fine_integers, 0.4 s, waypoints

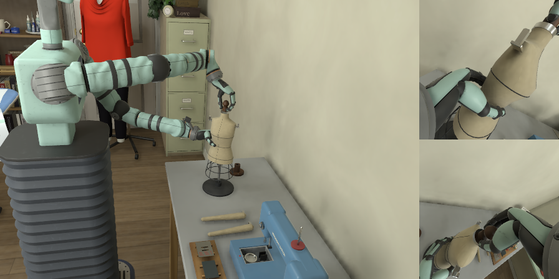R 612 -27 379, 0 0 -100, 65 -76 0, 21, tips 10 21 104, 18 57 105, 3 52 104. L 604 -20 219, 36 -92 -17, -93 -37 0, 57, tips 13 -6 105, 17 -75 105, 4 -75 105. Base. Camera 236 -1281 860, 22 87 -43, 97 -22 6
61197,-2706,37904,29481,10809,43,2053,975,2148,10388,1783,5685,10529,344,5236,10366,60435,-2014,21854,16308,-11116,13724,5659,1300,-557,10457,1733,-7475,10501,366,-7475,10495,0,0,0

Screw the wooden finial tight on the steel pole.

61128,-2693,37880,29188,11584,-5,2431,1044,2146,10349,1781,5746,10528,343,5742,10469,60425,-2015,21864,16374,-11086,13645,4262,1512,-2283,10344,1749,-6142,10510,366,-6716,10416,-20,-80,-2
